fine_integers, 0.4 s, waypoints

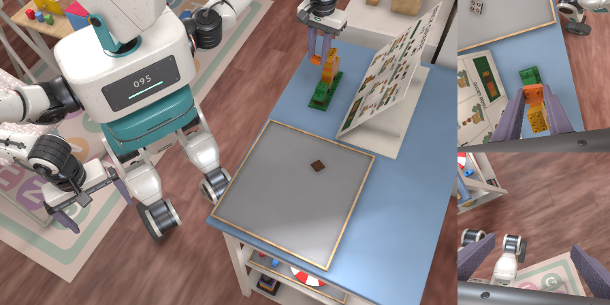R 369 -241 990, 0 0 -100, 0 -100 0, 128. L 241 500 982, 0 -1 -100, -92 -39 0, 30. Camera 932 -99 1829, -53 20 -82, 50 86 -11
36930,-24076,98982,-31412,15,-1,12800,24135,50030,98184,26173,-17274,86,3027

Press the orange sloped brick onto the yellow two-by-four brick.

36934,-24090,98998,-31418,11,-9,12800,20262,59227,101184,27360,-15454,-35,24
